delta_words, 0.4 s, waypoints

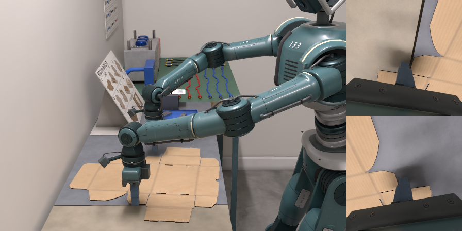R -80 701 1607, 0 100 0, 11 0 99, 0. L -122 702 1228, 0 100 -1, 11 1 99, 0. Base. Camera 727, -1 34 94, 100 2 0

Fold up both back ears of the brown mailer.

R left 1 down 19 near 1 tipaway 0 L down 20 tipaway 0
